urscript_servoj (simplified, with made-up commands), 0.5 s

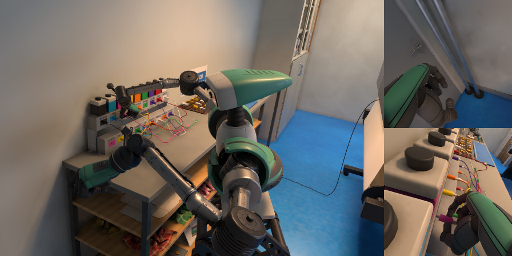R joints -49 135 46 77 80 -98 153, 579 -461 137, 30 -20 -93, -55 -83 1, 1, tips 18 36 105, 20 59 108, 7 45 62, -11 44 56, -22 42 51. L joints 122 90 -92 129 65 -76 68, 487 337 222, 24 -12 -96, -89 -41 -18, 13, tips 17 -27 106, 17 -67 108, 6 -43 74, -10 -40 66, -22 -39 60. Torso joints 213. Base. Camera 205 1046 756, 1 -92 -39, -99 -5 9
right: servoj([-0.8609, 2.3553, 0.8061, 1.3392, 1.3927, -1.7102, 2.6620])
right: rq_move(253)
right: set_thumb([0.018, 0.036, 0.105])
right: set_index([0.020, 0.059, 0.108])
right: set_middle([0.007, 0.045, 0.062])
right: set_ring([-0.011, 0.044, 0.056])
right: set_little([-0.022, 0.042, 0.051])
left: servoj([2.1317, 1.5623, -1.6009, 2.2439, 1.1430, -1.3215, 1.1897])
left: rq_move(222)
left: set_thumb([0.017, -0.027, 0.106])
left: set_index([0.017, -0.067, 0.108])
left: set_middle([0.006, -0.043, 0.074])
left: set_ring([-0.010, -0.040, 0.066])
left: set_little([-0.022, -0.039, 0.060])
set_torso([0.213])
set_base([0.000, 0.000, 0.0000])

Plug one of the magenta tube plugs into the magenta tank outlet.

right: servoj([-0.8502, 2.3386, 0.7972, 1.3583, 1.3526, -1.6456, 2.5792])
right: rq_move(255)
right: set_thumb([0.023, 0.060, 0.089])
right: set_index([0.023, 0.037, 0.091])
right: set_middle([0.007, 0.046, 0.061])
right: set_ring([-0.010, 0.044, 0.055])
left: servoj([2.1298, 1.5557, -1.6028, 2.2383, 1.1414, -1.3206, 1.1911])
left: set_thumb([0.017, -0.027, 0.107])
left: set_little([-0.021, -0.039, 0.060])
set_base([0.000, 0.000, -0.0004])
